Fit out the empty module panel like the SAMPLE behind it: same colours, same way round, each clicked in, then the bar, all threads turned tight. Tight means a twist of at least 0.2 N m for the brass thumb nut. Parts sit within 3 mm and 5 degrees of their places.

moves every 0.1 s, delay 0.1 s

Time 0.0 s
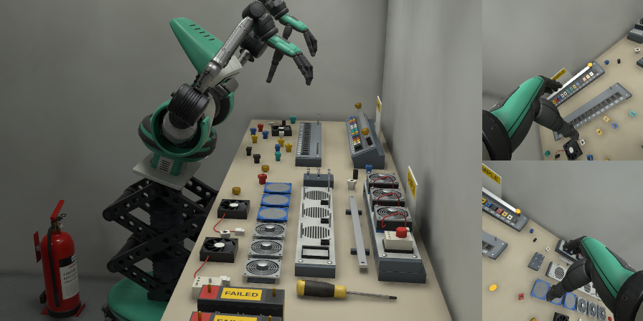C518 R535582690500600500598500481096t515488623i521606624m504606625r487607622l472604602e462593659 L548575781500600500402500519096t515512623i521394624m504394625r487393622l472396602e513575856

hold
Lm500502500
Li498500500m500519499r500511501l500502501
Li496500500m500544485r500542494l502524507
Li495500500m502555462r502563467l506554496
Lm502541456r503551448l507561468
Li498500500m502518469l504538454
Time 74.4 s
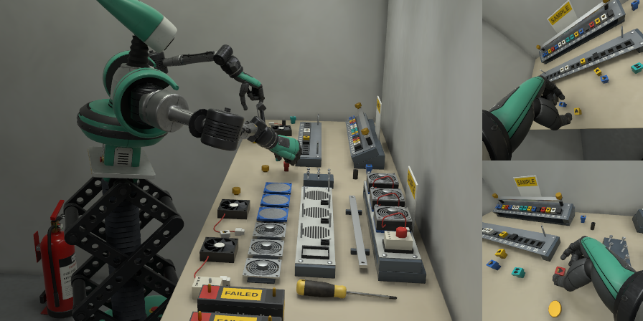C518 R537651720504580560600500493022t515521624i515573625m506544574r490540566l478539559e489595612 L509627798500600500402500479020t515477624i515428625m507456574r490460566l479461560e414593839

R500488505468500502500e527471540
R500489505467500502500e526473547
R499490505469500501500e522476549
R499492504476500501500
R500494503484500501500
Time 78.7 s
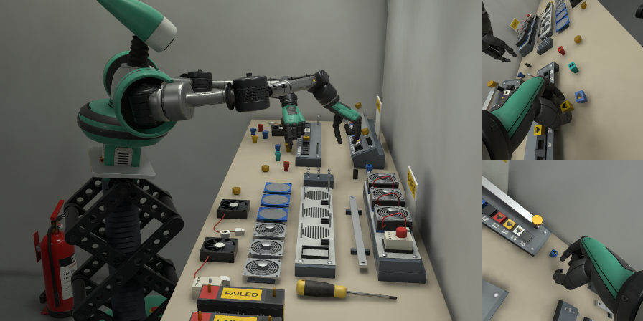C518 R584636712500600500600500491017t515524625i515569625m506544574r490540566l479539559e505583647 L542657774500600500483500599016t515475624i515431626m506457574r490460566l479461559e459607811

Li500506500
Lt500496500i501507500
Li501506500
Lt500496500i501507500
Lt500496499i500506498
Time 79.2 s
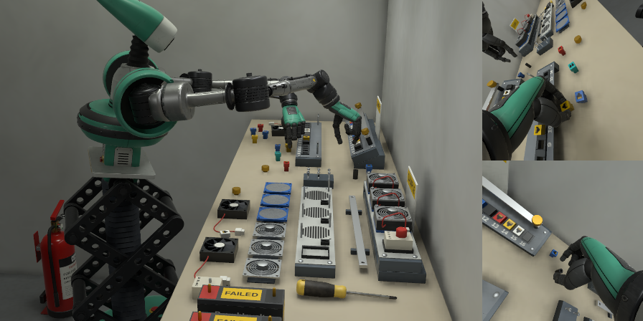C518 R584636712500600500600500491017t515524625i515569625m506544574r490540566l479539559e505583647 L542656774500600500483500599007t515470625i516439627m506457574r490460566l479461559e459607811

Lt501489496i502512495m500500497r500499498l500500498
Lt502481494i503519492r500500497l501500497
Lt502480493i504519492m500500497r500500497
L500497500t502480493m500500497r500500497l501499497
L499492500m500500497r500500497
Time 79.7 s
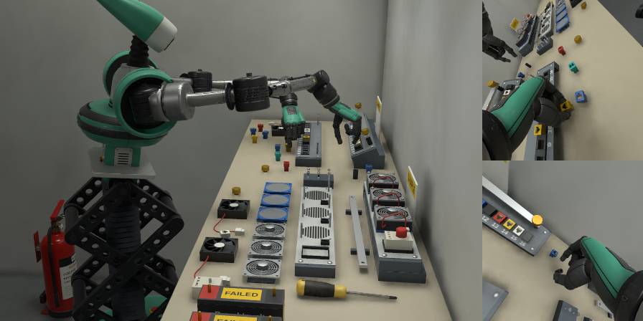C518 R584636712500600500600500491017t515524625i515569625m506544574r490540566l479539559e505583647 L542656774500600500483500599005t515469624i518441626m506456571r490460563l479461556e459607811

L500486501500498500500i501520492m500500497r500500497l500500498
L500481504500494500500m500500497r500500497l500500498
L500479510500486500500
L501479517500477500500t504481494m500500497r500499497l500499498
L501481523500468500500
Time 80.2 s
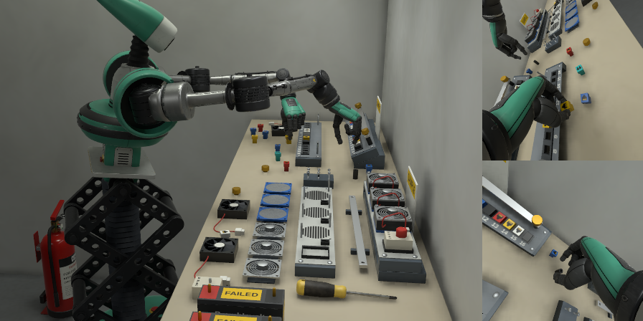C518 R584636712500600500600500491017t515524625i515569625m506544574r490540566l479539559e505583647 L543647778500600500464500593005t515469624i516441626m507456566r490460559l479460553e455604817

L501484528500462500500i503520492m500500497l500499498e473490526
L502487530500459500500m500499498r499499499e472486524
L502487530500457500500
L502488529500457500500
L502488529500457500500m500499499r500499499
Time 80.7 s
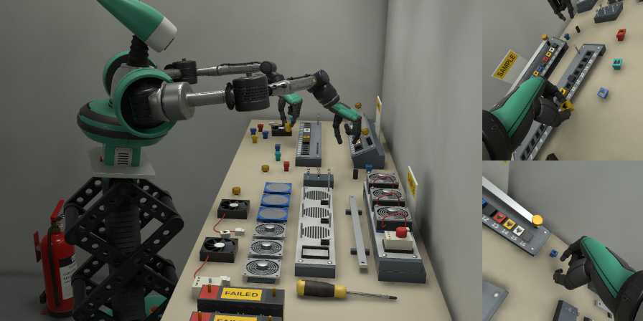C518 R584636712500600500600500491017t515524625i515569625m506544574r490540566l479539559e505583647 L544640793499600500411499546006t516469624i517441626m507455563r490458557l478459551e443598828

L502488530500457499500
L502491530500457500500
L502494530499457500500e501490500
Re500497501 L503497530500456500500
L503498530500456500500
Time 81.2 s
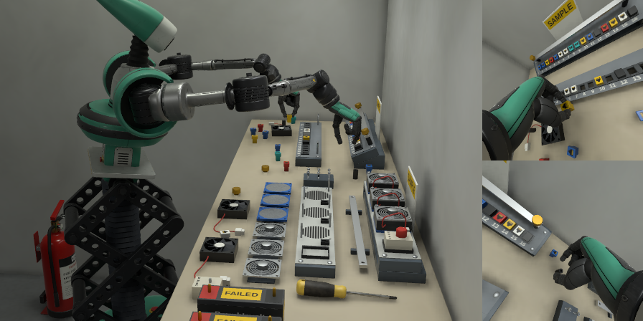C518 R584636712500600500600500491017t515524625i515569625m506544574r490540566l479539559e505583647 L545636809500600500405500470006t516469624i517441626m507454563r490458556l478459551e441593829

L502499529500457500500
L502500530500457501500
L502501530500456501500
L502501528500458501500e525496480
L502501526500462501500e525495478
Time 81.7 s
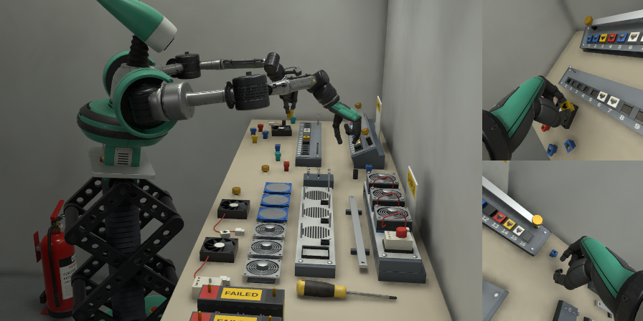C518 R584636712501600500600500491017t515524625i515569625m506544574r490540566l479539559e505582647 L547636823501600499446500416006t516469624i517441626m507454563r490458556l478459551e448592824

L501500521501469501500
L500500514501477501500
L500500507500487501500
L500500503500495500500t504481493i502519492r500499500l500499500
hold
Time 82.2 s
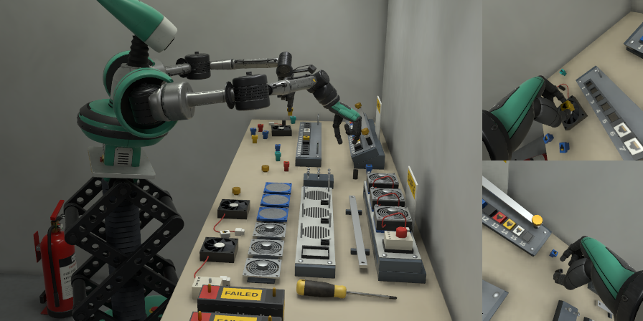C518 R584636712500600500600500491017t515524625i515569625m506544574r490540566l479539559e505582647 L548636832500600500486500401006t516469624i517441626m507454563r490458556l478459551e458591815

hold
L499500499500500501500
hold
hold
Lt500481494 B502499500
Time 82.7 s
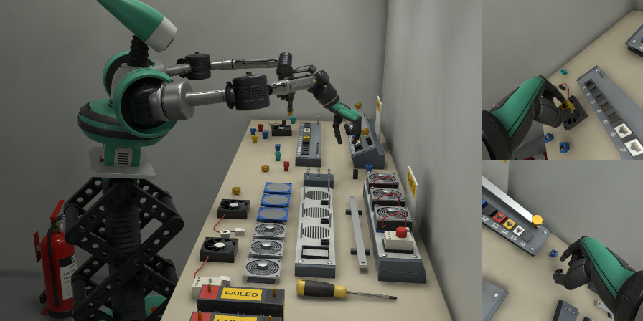C518 R584636712500600500600500491017t515524625i515569625m506544574r490540566l479539559e505582647 L548636832500600500486500401006t518469624i516441625m507454563r490457556l478458551e458591814

B508496500
B516493501
B523489501
B527487501
B528487501
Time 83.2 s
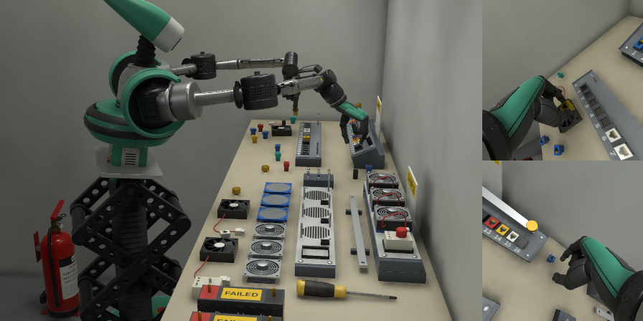C518 R593636711501600500600499491017t515524625i515569625m506544574r490540566l479539559e515582645 L557636830500600500486500401006t517469624i516441625m507454563r490457556l478458551e468591813

B525489501
B520491501
B511495501
hold
Lt499481493
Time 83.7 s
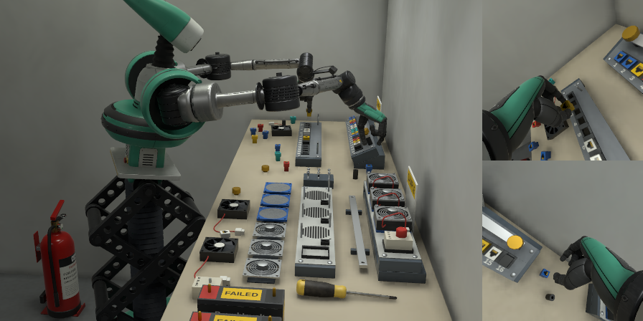C518 R604637710500600500600500492017t515524625i515569625m506544574r490540566l479539559e524582644 L566637829499600500487500401006t517469624i516441625m507454563r490457556l478458551e477591812

hold
hold
hold
R502506500 L502505500
R500509500 L500509500
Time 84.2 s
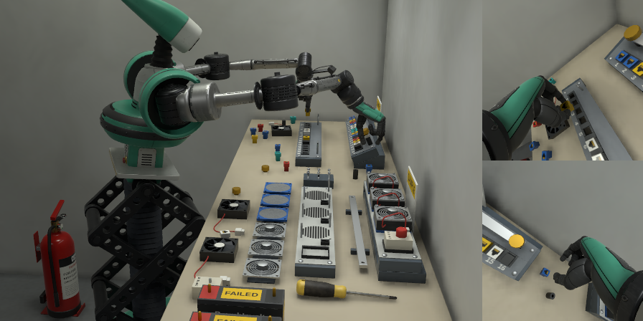C518 R603637710500600500600500492017t515524625i515569625m506544574r490540566l479539559e524582645 L566637829499600500487500401006t515469624i516441625m507454563r490457556l478458551e476591812

R499513500 L500512500
R500514500 L500513500
R501514500500500501500 L501512500
R501512500 L501511500
R500507500 L500507500
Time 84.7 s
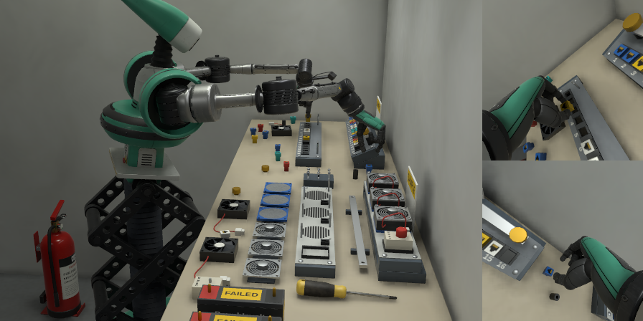C518 R603644711500600500600501492017t515524625i515569625m506544574r490540566l479539559e525586645 L566643830499600500487500401006t515469624i516441625m507454563r490457556l478458551e477594811

hold
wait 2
L500499500
hold
L500498500
hold
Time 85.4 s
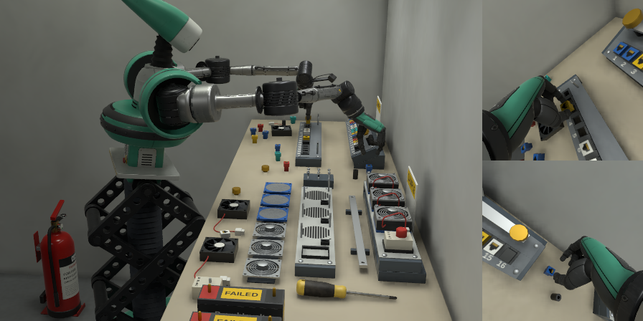C518 R603645710500600500600500492017t515524625i515569625m506544574r490540566l479539559e525586645 L566644830499600500487500401006t515469624i516441625m507454563r490457556l478458551e477595812

hold
hold
L499502500
L499505500501499500500
L499507500502499501500
L500508500
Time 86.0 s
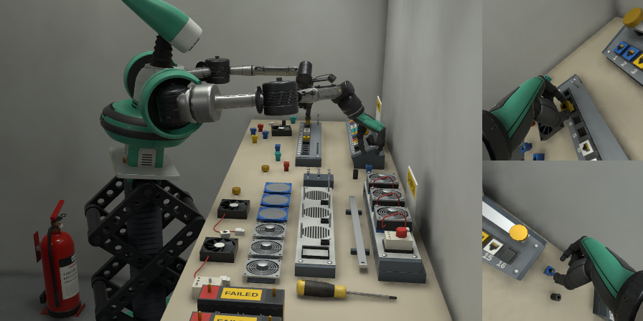C518 R603645710500600500600500492017t515524625i515569625m506544574r490540566l479539559e525586645 L566645830499600501487501401006t515469624i516441625m507454563r490457556l478458551e477595811

L500508500t502481494
L499508500
L499507500
L499505500
L500502500
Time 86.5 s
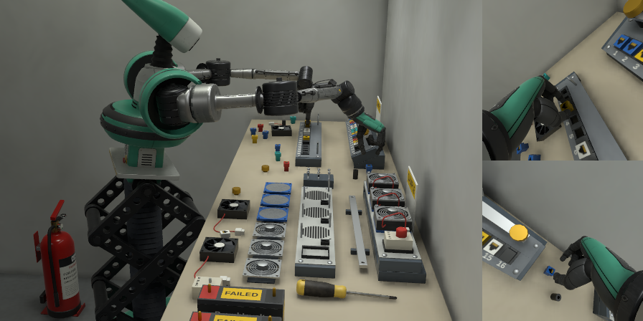C518 R603645710500600500600500492017t515524625i515569625m506544574r490540566l479539559e525586645 L566649830499600502487502401006t515469624i516441625m507454563r490457556l478458551e477597811

hold
hold
L500504500t503476491i504522491
L500507499t505465484i507532483
L500512499t505464483i507534482
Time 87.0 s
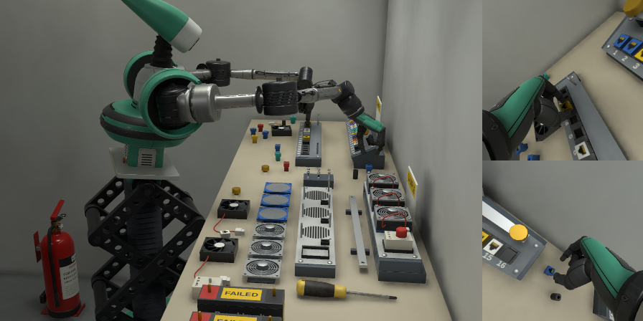C518 R603645710500600500600500492017t515524625i515569625m506544574r490540566l479539559e525586645 L566649830499600502487502401006t515469624i516441625m507454563r490457556l478458551e477597811

L500516500
L500519500500500500500
L500522500
L500522500t504466484i507536480
R503501502499500500500
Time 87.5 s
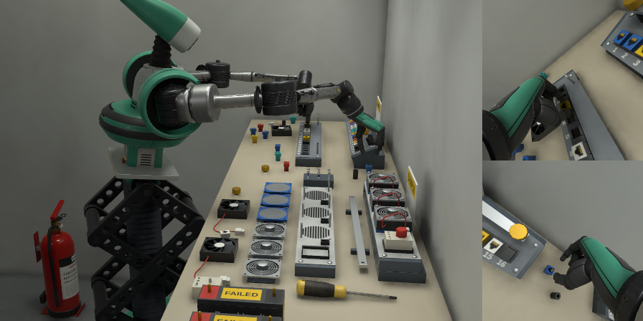C518 R602644710500600501600500492017t515524625i515569625m506544574r490540566l479539559e525586645 L566652829501600503488503401005t515467623i516441625m507454563r490457556l478458551e477599810

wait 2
R503502502
hold
Lt505463482i508538478
L501523500t506461480i509540476
L501524500t506461479i509541475
L501526500
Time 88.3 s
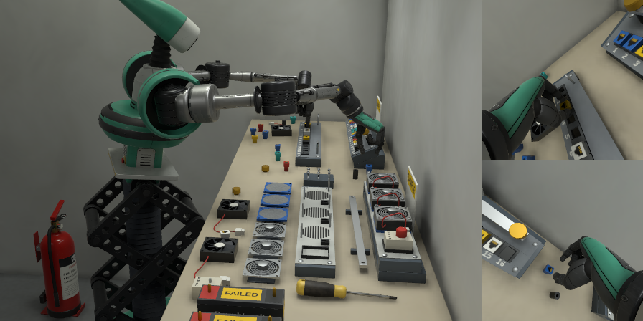C518 R602644710500600500600500492017t515524625i515569625m506544574r490540566l479539559e525586645 L566652829501600503488503401005t515467623i516440625m507454563r490457556l478458551e477599810

hold
L501527501
hold
hold
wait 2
L501514501t502479492i504523491e500499500
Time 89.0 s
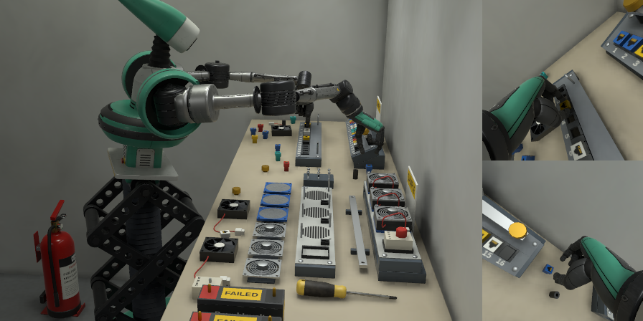C518 R602644709500600500600500492017t515524625i515569625m506544574r490540566l479539559e525586645 L566652829501600504488504401004t515467623i516440625m507454563r490457556l478458551e477599810

L501503501t500501500i500501500
L501500501i500499500
Lt500501500i499498500
R499499500 Li500497500
Lt501501500i500497500
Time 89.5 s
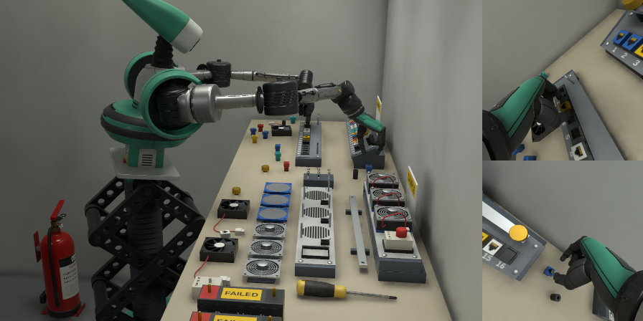C518 R603644710500600500600500492017t515524625i515569625m506544574r490540566l479539559e525586645 L566652830499600502488502401009t514470624i516438625m507454563r490457556l478458551e477598811

L500500500t501507500i499491500m500502503r500502503l501502502
L500498500t500509500m500501503r500503504l500501503
L500493500t500507501m500501507r500502506l501502505
L499488499t500502501i500498500m500500506r500501505l500501503
L499486499m500500506
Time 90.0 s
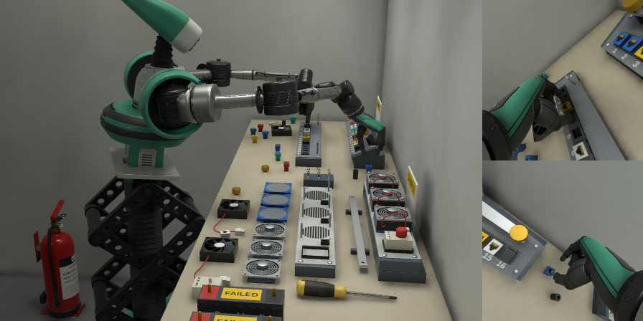C518 R603644710500600500600500492017t515524625i515569625m506544574r490540566l479539559e525586645 L566649829499600502487502401021t515479624i515429626m507456569r490460562l478460556e477597811

L499487500m500500505r500500502l500500502
L500493501r500500502
Lr500500502
Lr500500502l500500502
hold
hold
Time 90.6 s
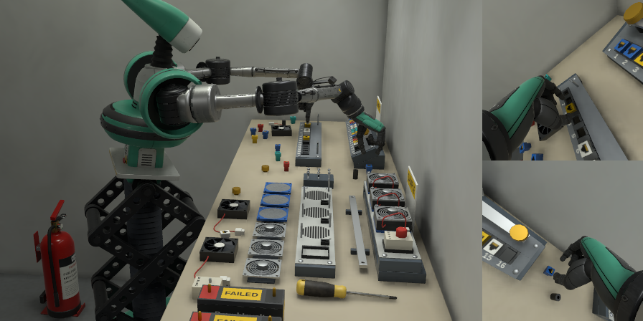C518 R603644710500600500600500492017t515524625i515569625m506544574r490540566l479539559e525586645 L566646830499600502488502401020t515478625i515429626m507456574r490460566l479461559e477595811

Ll501501501
hold
L499501499
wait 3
L501500507499500500500
L501500513
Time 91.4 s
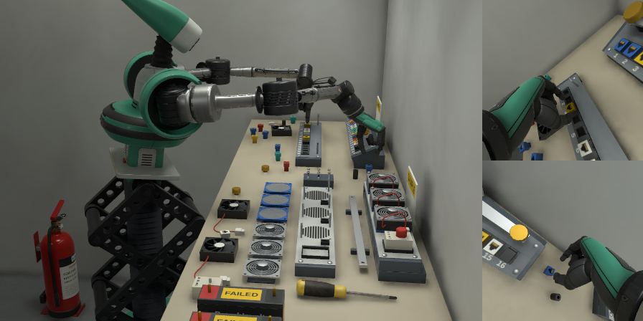C518 R603644710500600500600500492017t515524625i515569625m506544574r490540566l479539559e525586645 L566646830499600502488502401020t515478625i515429626m507456574r490460566l479461560e477595811

L501500515499500499500
L500501514499500499500
L500500509499500499500
hold
hold
